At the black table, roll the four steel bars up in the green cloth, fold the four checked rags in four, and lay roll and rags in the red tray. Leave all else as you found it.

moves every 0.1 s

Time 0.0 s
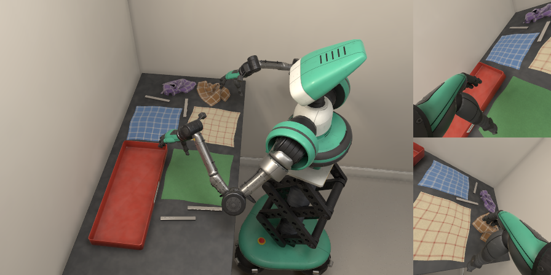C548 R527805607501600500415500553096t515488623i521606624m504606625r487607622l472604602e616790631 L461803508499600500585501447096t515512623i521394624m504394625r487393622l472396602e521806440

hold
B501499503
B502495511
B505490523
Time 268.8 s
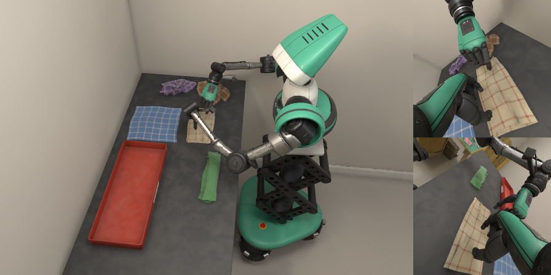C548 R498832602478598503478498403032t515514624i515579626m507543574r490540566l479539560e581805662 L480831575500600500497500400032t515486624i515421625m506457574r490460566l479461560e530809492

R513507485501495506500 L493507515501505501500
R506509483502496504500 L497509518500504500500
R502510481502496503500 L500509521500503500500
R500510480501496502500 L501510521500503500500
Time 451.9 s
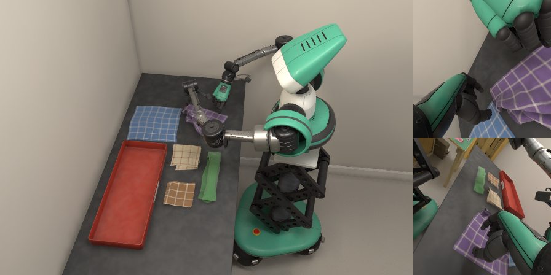C548 R515829600491599505459501409029t515517624i515577626m507544575r490540566l479539559e599775662 L472825611468594509467498406027t515483624i515423626m507457574r490460566l479461560e503778505

hold
hold
hold
hold
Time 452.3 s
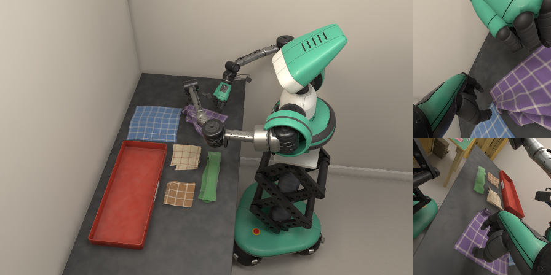C548 R516828600491599506459501409029t515517624i515577626m507544575r490540566l479539559e600775662 L472825611467594510467498406027t515483624i515423626m507457574r490460566l479461560e503778505

R500500500
Re499496500
hold
hold
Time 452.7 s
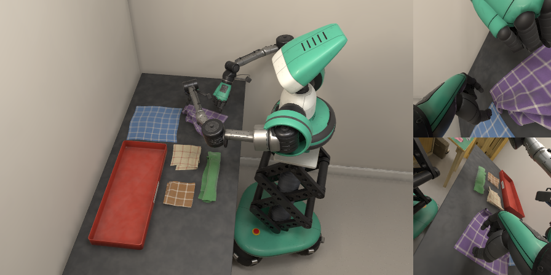C548 R516829600491599506459502409029t515517624i515577626m507544575r490540566l479539559e599774662 L472825611468594509467498406027t515483624i515423626m507457574r490460566l479461560e503778505

hold
R500502500 L499502502
R500504500 L499505504i500501500
R500509499500501500500i500499500 L498510507500500499500
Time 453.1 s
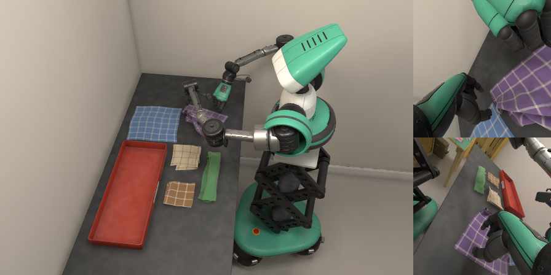C548 R516829600491599506459502409029t515517624i515577626m507544575r490540566l479539559e599774662 L472826612468594509467498406027t515483624i515423626m507457574r490460566l479461560e503778506

R500512499500502500500t500501500 L497515510
R500517498500502500500 L496521514500500499500
R500520499500502500500i500499500 L496525516499500499500
R500520499500502500500t500501500 L497524516e513504526
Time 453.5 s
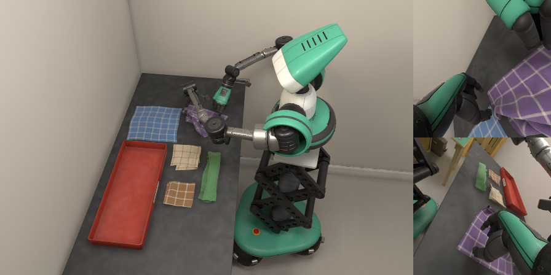C548 R515836600492599506457502410028t515517625i515576626m507544575r490540566l479539559e599776661 L470834617469595509467498406027t515483624i515424626m507457574r490460566l479461560e507781514

R500518499500502500500 L497521513500499499500t500499500e512500523
R500516498 L497517509e510501517
R500514499 L498515505e508504512
R500513499 L499514501
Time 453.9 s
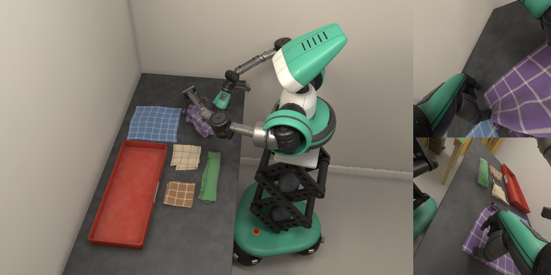C548 R515843599492599506455502411027t515518625i515576626m507544575r490540566l479539559e598779661 L469841621471595508468498405026t515482624i515424626m507457574r490460566l479461560e511782522

R500511500 L499511499
R500509500 L499509499
R500507500 L500507499
R500505500 L500505499
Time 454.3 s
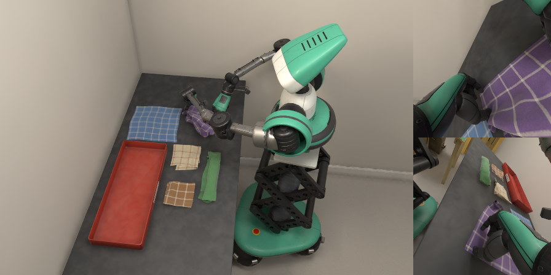C548 R515846599491599506455501411027t515518625i515575626m507544575r490540566l479539559e598780660 L469845621470595509468499405026t515482624i515424626m507457574r490460566l479461560e512784523

R501505500 L500504499
Ri500501500
R500505501
Rt501501500 Li501501500
hold
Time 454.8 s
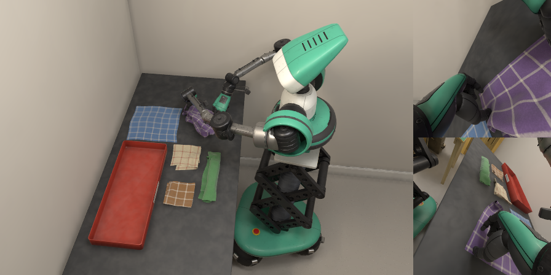C548 R515846599491599506455501411027t514518624i515575625m507544575r490540566l479539559e598780660 L469845621470595509468499405026t515482624i514424626m507457574r490460566l479461560e512784523

hold
Rt500503500i500497500 Lt500498500i501503500
Rt501510499i501491499m500500498r500500498l500500499 Lt500491499i501509499m500500498r500500498l500499498
Rt502516497i502485497m500500497r500500497l501500497 Lt501486497i502515497m500500497r500500497l500500497
Rt502515497i502484497m500500497 Lt501486497i502516497m500500497r500500497l501500497
R501504501t501512497i501486497m500500497r500500497l501501497 Lt501489498i502513497m500500497r500500497l501500497
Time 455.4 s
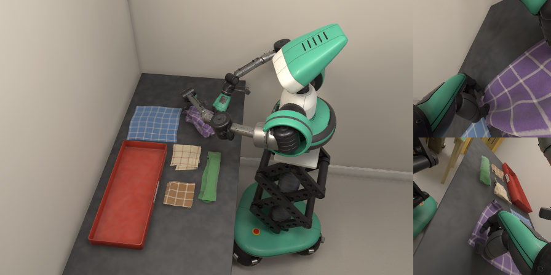C548 R515847599491599506455501411011t515529623i516565624m507544572r490540564l479539557e598780660 L469846621470595509468499405011t516471623i516434624m507457572r490460564l479461558e512784523

Rt500505500i500495500m500500497r500500497 Lt500496500i501505500m500500497r500500497
Rt500500501i499501501m500500497l500500498 Lt500500501i500500501m500500497r500500497l500500498
Rt500498502r500500498l500500498 Ll500500498
Rt500495502i499505502m499500500r499500500l501500500 Lt499503501i499496501m499500500r500499500l501500500
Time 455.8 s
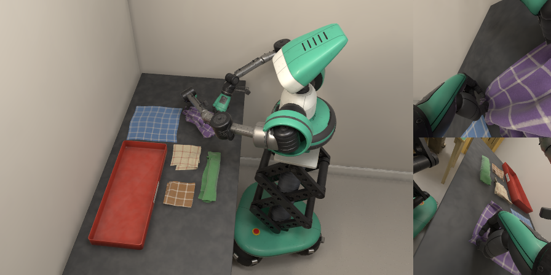C548 R515847599491599506455502411000t515536622i516558623m507544568r491540560l479540554e598780660 L469846621470595509468499405003t516467623i517441623m507457567r490460560l479461554e512784523

Rt500492502i499509502m499499503r499500503l500499503 Lt499506502i499493502m500501503r500500502l500500503
Rt500489502i499510502m500500505r500500504l500499504 Lt499508501i498491502m500502504r500499504
Rt500490502i499511502m500500505r500500504l500500502 Lt500508501i499491502m500501504r500499504l500501503
Rt501491502i499510502m500500502l500500502 Lt500507501i499491502l500500502
